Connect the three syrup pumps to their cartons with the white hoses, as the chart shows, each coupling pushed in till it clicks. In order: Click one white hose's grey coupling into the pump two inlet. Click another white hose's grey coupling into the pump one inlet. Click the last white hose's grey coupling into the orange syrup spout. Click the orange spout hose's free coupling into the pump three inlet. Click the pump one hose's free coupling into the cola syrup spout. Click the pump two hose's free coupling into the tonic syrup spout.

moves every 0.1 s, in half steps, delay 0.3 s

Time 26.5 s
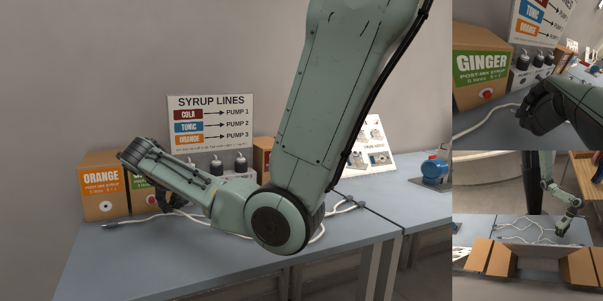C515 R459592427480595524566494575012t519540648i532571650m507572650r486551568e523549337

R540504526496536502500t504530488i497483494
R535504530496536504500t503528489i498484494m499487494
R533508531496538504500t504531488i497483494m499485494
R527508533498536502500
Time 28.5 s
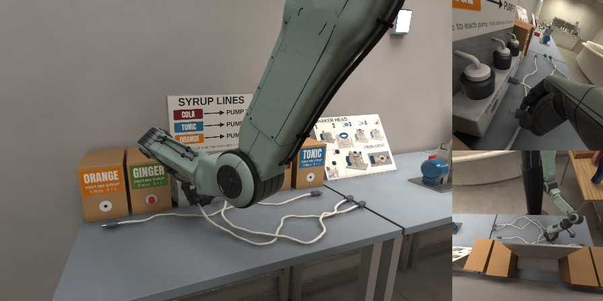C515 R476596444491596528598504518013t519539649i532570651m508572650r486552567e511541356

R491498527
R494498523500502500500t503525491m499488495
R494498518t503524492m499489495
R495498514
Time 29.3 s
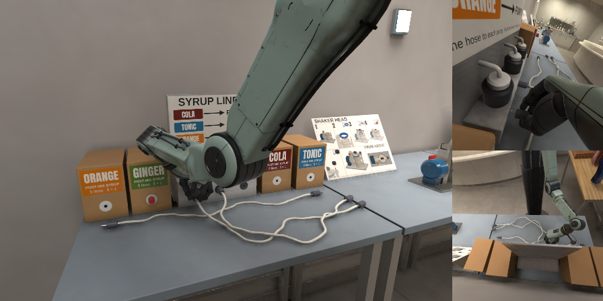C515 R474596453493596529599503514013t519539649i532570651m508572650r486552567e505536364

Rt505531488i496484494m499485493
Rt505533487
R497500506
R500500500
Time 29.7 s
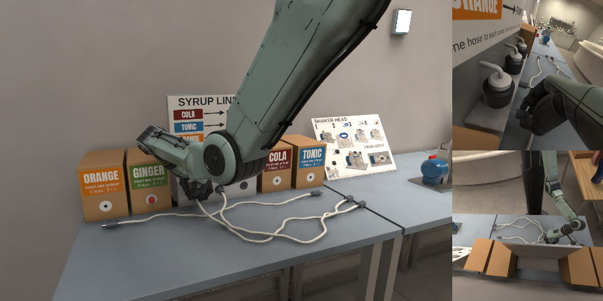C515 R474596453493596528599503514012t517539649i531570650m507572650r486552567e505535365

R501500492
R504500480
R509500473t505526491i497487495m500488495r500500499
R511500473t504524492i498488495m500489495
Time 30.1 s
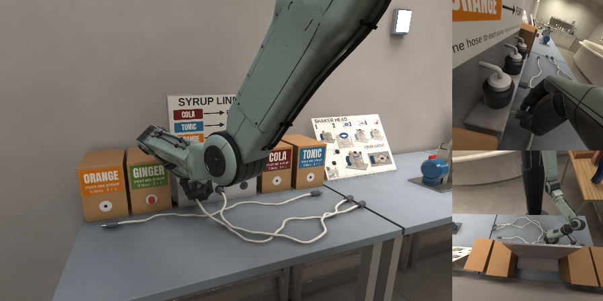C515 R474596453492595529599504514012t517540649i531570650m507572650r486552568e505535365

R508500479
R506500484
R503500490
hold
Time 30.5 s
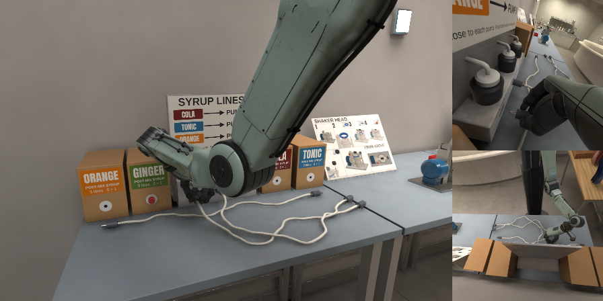C515 R475596448492595529599504514012t518539649i531570650m507572650r486552567e508538360

hold
R500500498
hold
hold
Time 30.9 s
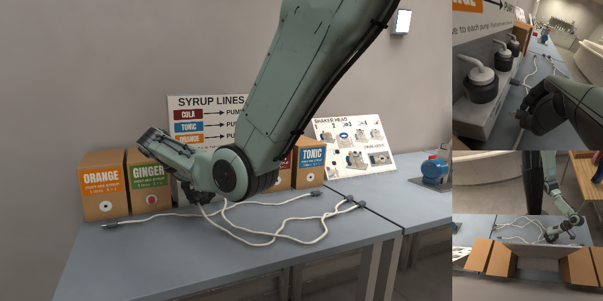C515 R476596446492595529599504514012t518539649i532569650m507572650r486552567e509540358

hold
R497498514500502500500
R491496525502504500500
R489496527t504526491m500488495r500500501
R492498523t504524492i497488496m500489495
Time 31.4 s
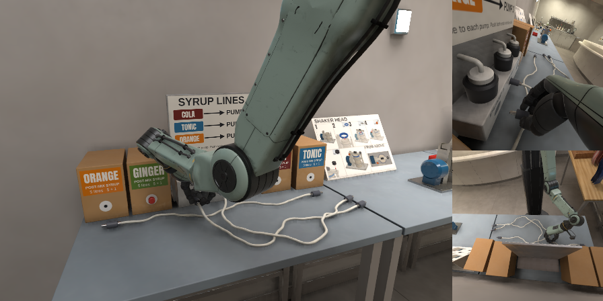C515 R476596446492595529599504514012t518539649i532569650m507572650r486552567e509540358

R494498520
R497498514
R497498510
R497498510
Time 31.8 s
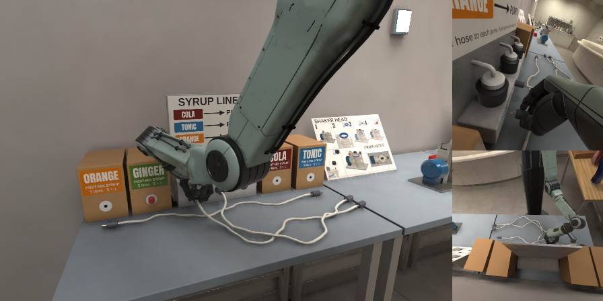C515 R474596451493595530599503513012t518539649i532569650m508572650r486552567e506536363

R497500506
R498500504
Rt504527490i497487495m499487494
Rt505530489i497485494m499486494
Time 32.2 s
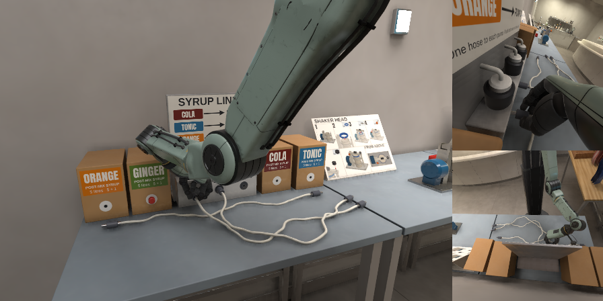C515 R473595454493595530599503513012t518539649i531570650m508572650r486552568e504535365

Rt506538484i496481492m499482491
R495500508t508545478i495477490m499478489
R493500511t508546477
R490500515i496476489
R488500517t509546477
R488500519
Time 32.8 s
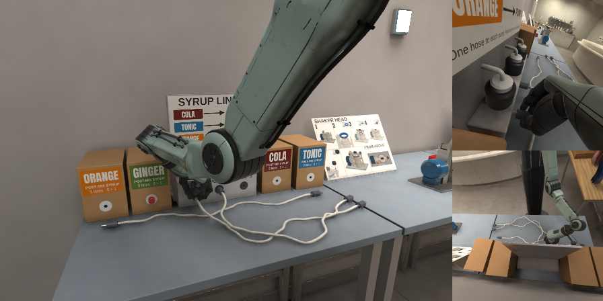C515 R473595454493595530599503512012t517540649i531569650m508572650r486552568e504534366

R486498521
R484498521
R482500522
R482500524
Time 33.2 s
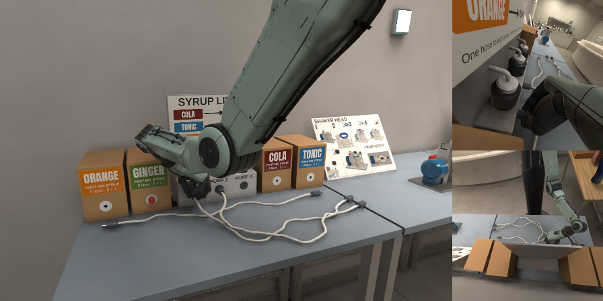C515 R472595456493595529599503512011t516541648i525571650m506572650r486552568e502532368

R484500521
R491500511
R498502504
R502502496
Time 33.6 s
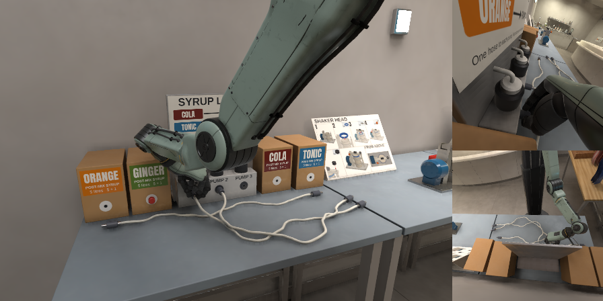C515 R471595458494596529599502512011t515542648i525572650m505573650r486552568e501530370

R507502493
R505502492
hold
hold
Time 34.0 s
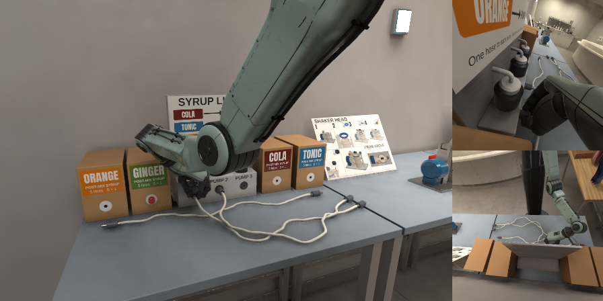C515 R472595457493595530599503512011t515542648i525571650m505573650r486552568e502532368

R500502498t508541480i502476490m500480489r500499501
R500500500t505522491i503488495m501491494r500498505
Rt503498499i502504499m502504498r500499507
Rt503489500i501513500m503510499r500497509
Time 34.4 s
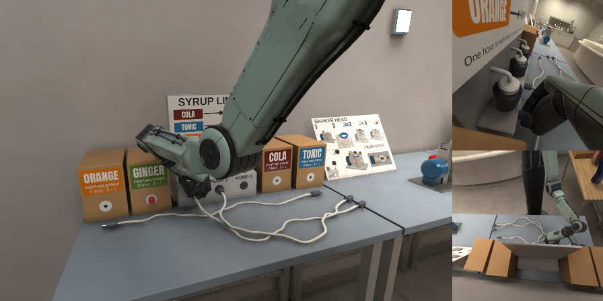C515 R472595457492595530599504513011t516541648i525571650m506572650r486552568e503533368

Rt503488501i501514501m502511501r500498508
R500500502t502489501
Rt500496500i500503500m500502500
R500498500t499500500i500499500m500499500
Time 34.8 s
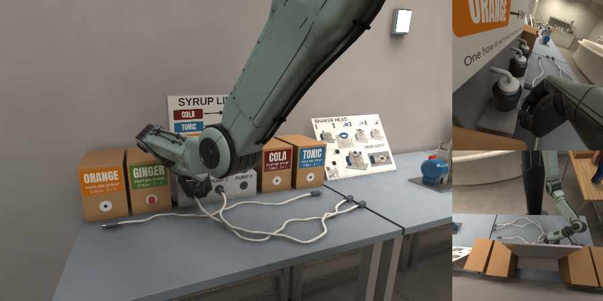C515 R472595457493595530599504513017t518539648i529574649m507576649r486550575e503532368

R501490494t500502500
R501478486
R502468478502494500500t500501500
R503462470504486500500
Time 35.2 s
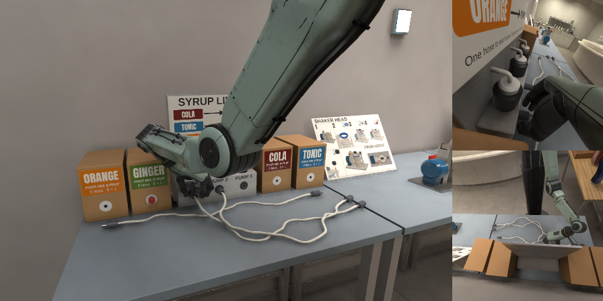C515 R472595457493595530599504513034t520529648i530583650m508583650r487548580e503532368

R504466454504478498500
R506476442506472499500
R506488436506468499500
R507492432504466496500
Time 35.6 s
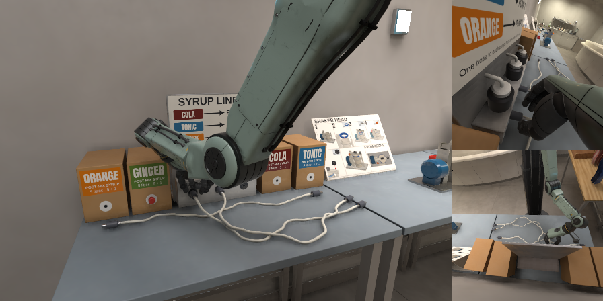C515 R472588453491595531598504518032t520531649i531582650m508582650r487548580e506537362

R503498430503464494500
R501502430503464494500
R501504430503464494500
R501504430503462492500
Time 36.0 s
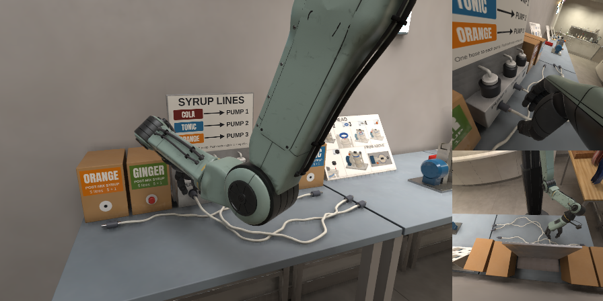C515 R473585441486594532593502537032t520531649i531582650m508582650r487548580e517546347

R501506432503464492500
R501506432503464494500
R499506432503464494500
R499506430505464494500
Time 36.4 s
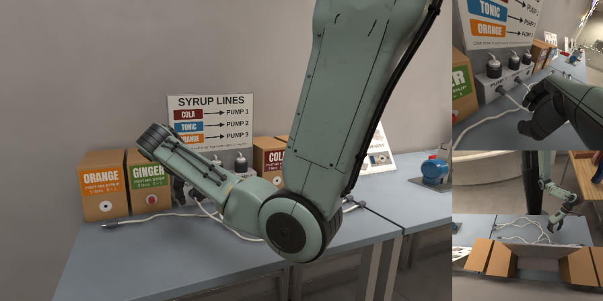C515 R474585423481594529577496564032t520531649i531582650m508582650r487548580e530551332

R501504432505466494500
R502504438502468496500
R501502452500474498500
R499502466500482498500
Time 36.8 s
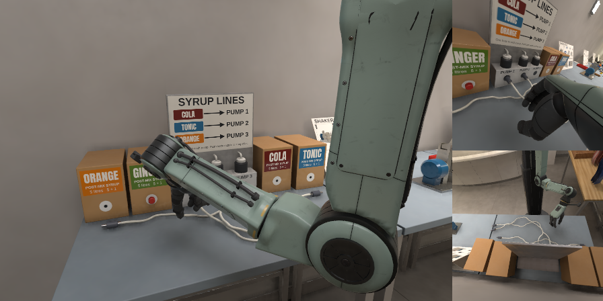C515 R474586410479594526559491580032t520531649i531582650m508582650r487548580e544552322

R500502482500490500500
hold
hold
B501500501
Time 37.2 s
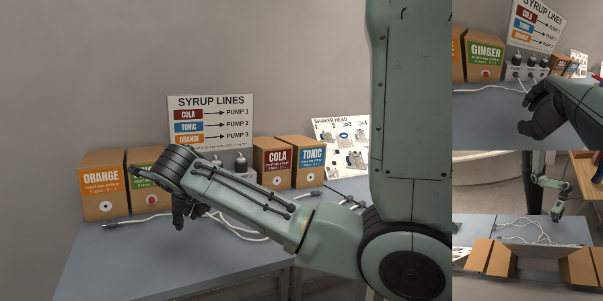C515 R474586397477594524540487591032t520531649i531582650m508582650r487548580e556551316

B509500507
B522500519
B534501530
B542501537
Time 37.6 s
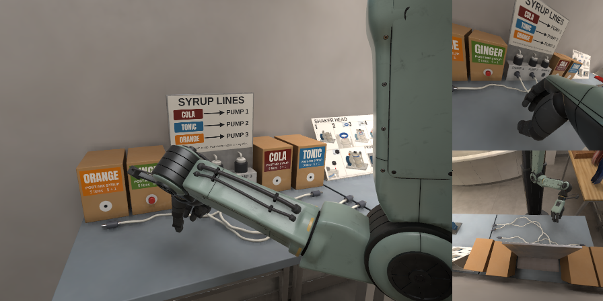C515 R474586396476594523537487592032t520531649i531582650m508582650r487548580e557551316

R494504503 B543501536
B537501532
B526501523
hold
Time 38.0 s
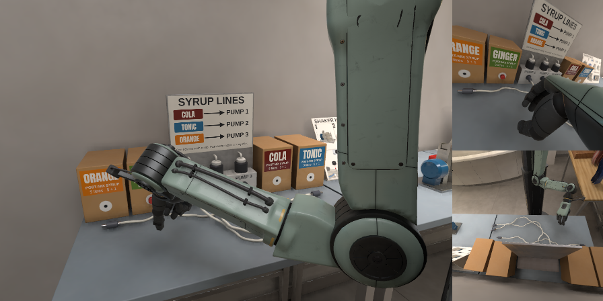C515 R458586399474594521530487595032t519531649i531582650m508582650r487548580e547551326

R506496497
R506496499
hold
hold
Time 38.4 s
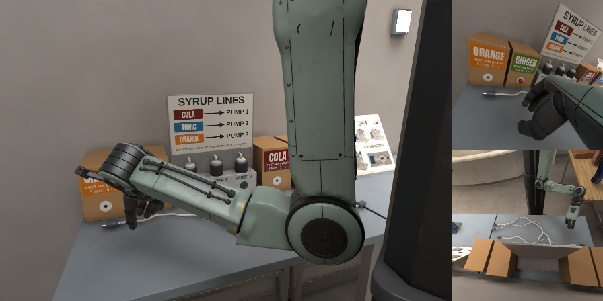C515 R443587400473594519523487596032t519531649i531582650m508582650r487548580e537551333

hold
hold
hold
R492492519
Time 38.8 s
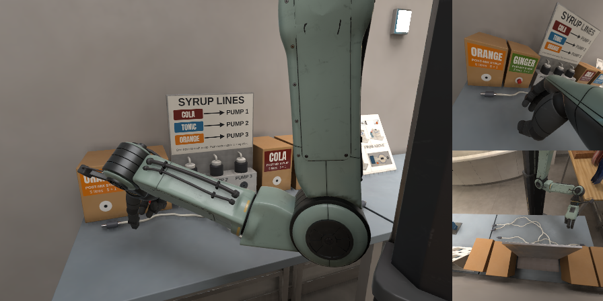C515 R444586400473594519523487596032t519531649i531582650m508582650r487548580e538551333

R480490542500502500500
R469494565502504500500
R462500579502504502500
R462510583500504504500
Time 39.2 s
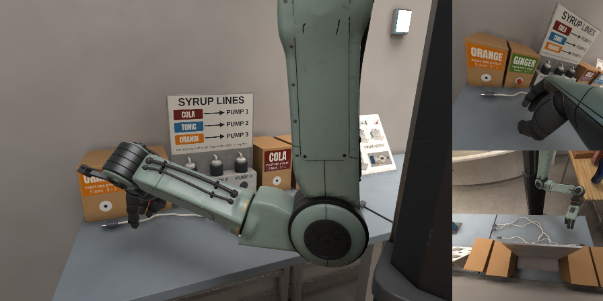C515 R444586402473594519523487596032t519531649i531582650m508582650r487548580e536551333

R464520583500506504500
R469534573500506504500
R472544562498504504500
R482546542496502504500
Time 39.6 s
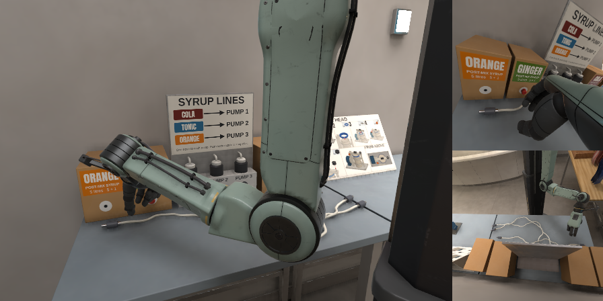C515 R436586416472594520526487596032t519531649i531582650m508582650r487548580e523552338

R490538525496502504500
R495520510
R500506502
hold
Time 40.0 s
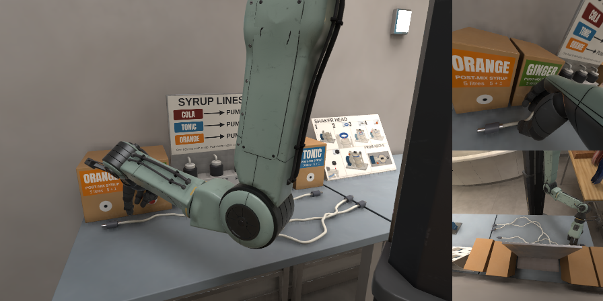C515 R429594431471594518529491595032t519531649i531582650m508582650r487548580e513552344

hold
R500502500500512500500
R500504498500524500500
R500504498500530500500
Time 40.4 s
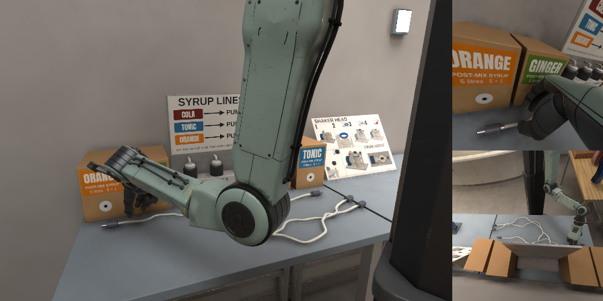C515 R429597433470594517530492595032t519531649i531582650m508582650r487548580e512551345

R500504500500534500500
R502504500500534500500
R500504498500534500500
R500504500500534498500
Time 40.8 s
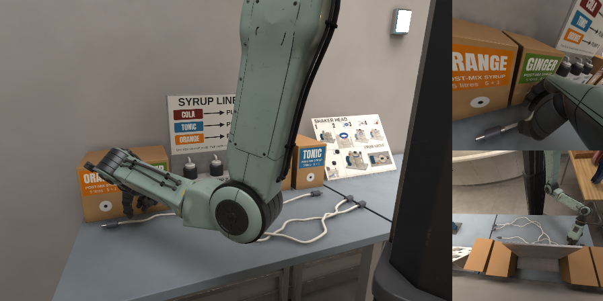C515 R429598433472594522544492590032t519531649i531582650m508582650r487548580e509551346

R500506500498534498500
R500506500498534500500
R500506500500534500500
R500506500500534500500
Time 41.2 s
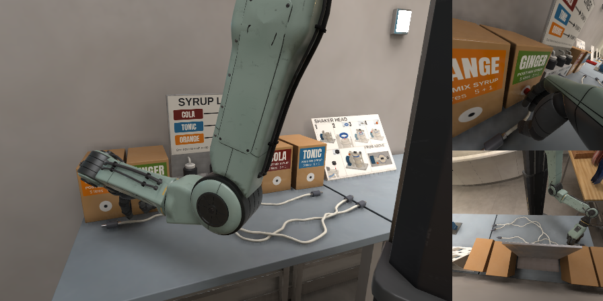C515 R430599433479593529566492575032t519531649i531582650m508582650r487548580e500549350

R500508500498534500500
R500510500498534498500
R500512500498532498500
R500520500500522500500
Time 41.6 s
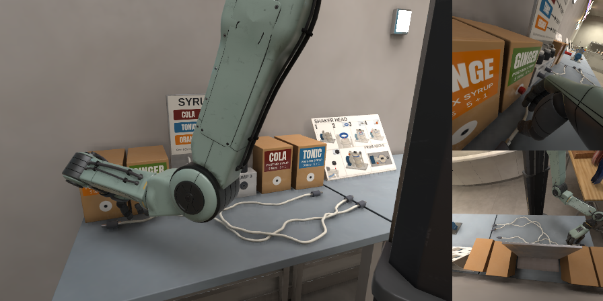C515 R430600433485593533581492558032t519531649i531582650m508582650r487548580e491546354

R502524498500512500500
R505516488498506500500
R510510477
R511506465498496498500
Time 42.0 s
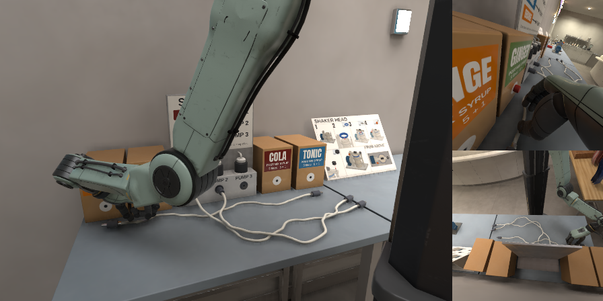C515 R430604433494593535593492535032t520531649i531582650m508582650r487548580e482541359

R512502459498490498500t494499500
R505492470500480496500t493498500
R497480486500468496500t493498501
R494476497500464496500
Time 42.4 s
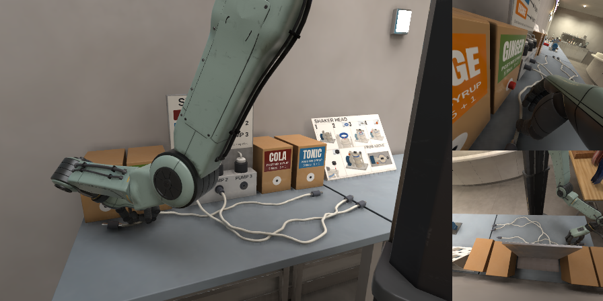C515 R432605429495593535594493533031t524532648i531582650m508582650r487548580e483542357

R494480499500464496500t499499500
R492484499502462498500t502500500
R492486499502462498500
R492490497502464498500
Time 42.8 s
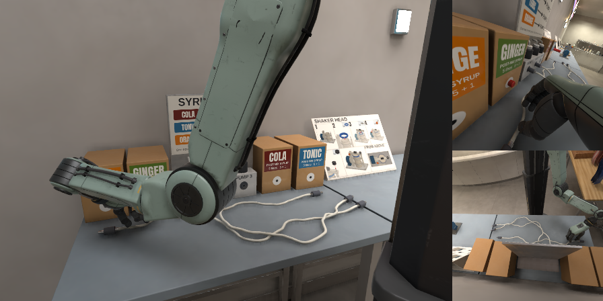C515 R431601425490594534585491551033t517530649i531582650m508582650r487548580e492546352

R492494499502466498500t501501500
R492496499502464500500
R492494499502464500500
R494496499502464498500
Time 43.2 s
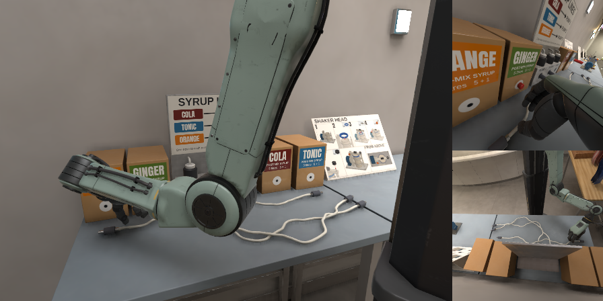C515 R429598424483594530568489573033t519530649i531582650m508582650r487548580e500549348

R494496499502464498500
R492498499502464500500
R490498499502466500500
R492500499502466500500
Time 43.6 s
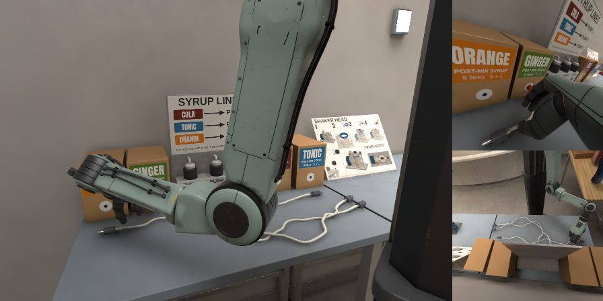C515 R427597424476594526545487588032t519531649i531582650m508582650r487548580e509551344

R492498499502464500500
R494500499502464500500
R492498501502464500500
R492500501502464500500
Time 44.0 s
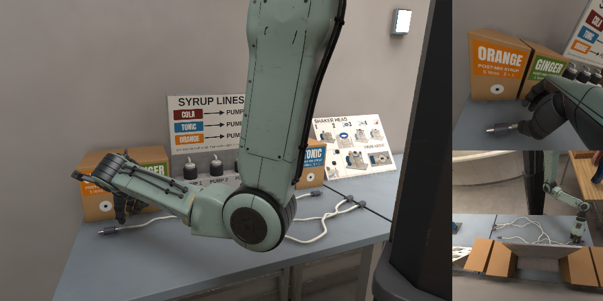C515 R425597424471594520520486597032t519531649i531582650m508582650r487548580e515552342

R492498501504466502500
R494498499504472502500
R496498500502478502500
R498498500500488500500
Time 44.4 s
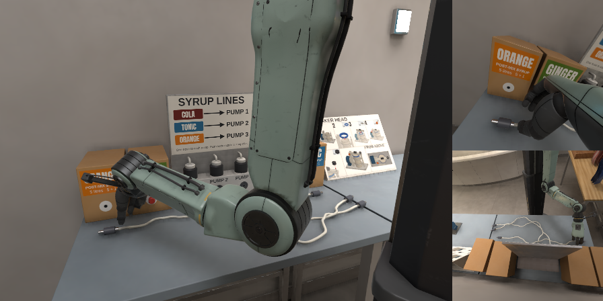C515 R423597423467594512492484598032t519531649i531582650m508582650r487548580e520552340

hold
hold
hold
R487508493496500500500
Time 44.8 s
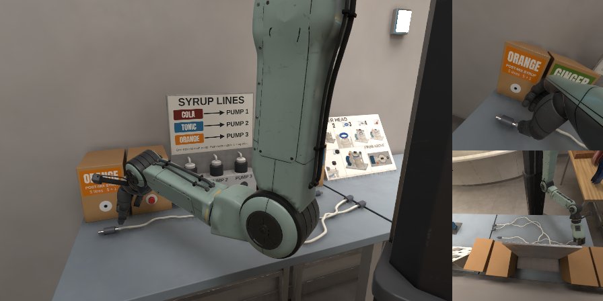C515 R422596423465593508475483595032t519531649i531582650m508582650r487548580e522552339

R475516488490500499500
R469524487488502497500
R471528487488502497500
R481532492490500497500
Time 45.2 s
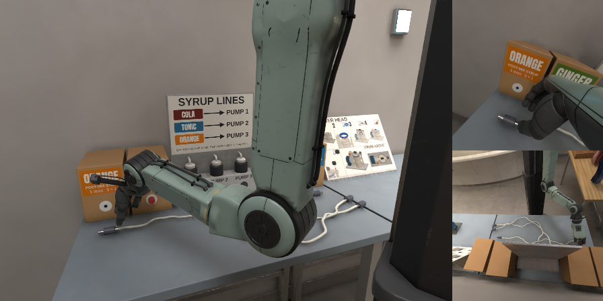C515 R420597422465594506475485596032t519531649i531582650m508582650r487548580e521552339

R492532497492500499500
R498526500494500499500
R500520500
R502514498
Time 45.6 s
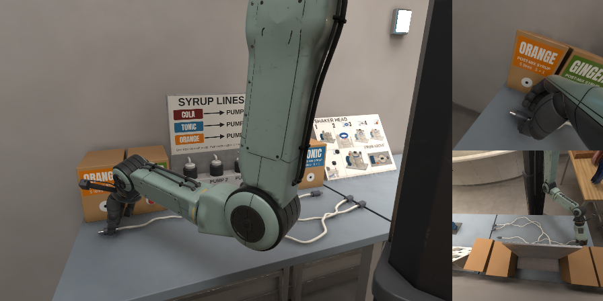C515 R415604420468595499476493597032t519531649i531582650m508582650r487548580e516552343

hold
hold
Rt500504500i500496500m499497501
Rt500506500i500492500m500494501
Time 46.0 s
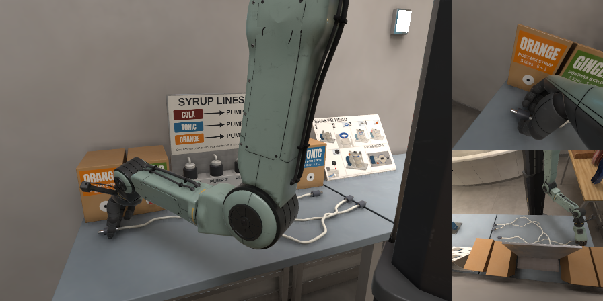C515 R415606420467594497476495597032t519531649i531582650m509582649r487548580e515552344

Ri500494500m500490501
Rt500505500i500494500m500495500
Rt500505500i500495500m499495500
Rt500501500i500499500m499499500
